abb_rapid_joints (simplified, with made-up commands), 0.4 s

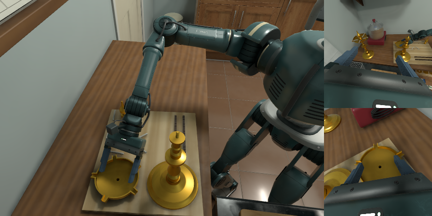R joints 102 48 -123 90 -97 18 20, 634 -215 57, 65 39 -65, 51 -86 0, 88. L joints 79 63 -16 131 -93 87 13, 385 218 419, 82 -44 -37, -56 -74 -37, 110. Torso joints 319. Base. Camera 740 126 667, -45 -55 -70, -79 62 1
T_ROB_R: MoveAbsJ [102.4,47.9,-123.1,89.6,-97.2,18.2,19.6], v10, fine, tool0;
T_ROB_R: g_MoveTo 87.5;
T_ROB_L: MoveAbsJ [79.5,63.0,-16.1,131.3,-92.6,87.4,13.0], v10, fine, tool0;
T_ROB_L: g_MoveTo 110.0;
Set_torso [318.8];
Set_base [0.0,0.0,0.0];

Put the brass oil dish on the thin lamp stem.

T_ROB_R: MoveAbsJ [100.8,47.4,-123.2,88.9,-99.4,17.0,21.3], v30, fine, tool0;
T_ROB_L: MoveAbsJ [79.5,63.0,-16.1,131.2,-92.6,87.4,13.0], v10, fine, tool0;
Set_base [-0.2,0.1,0.0];
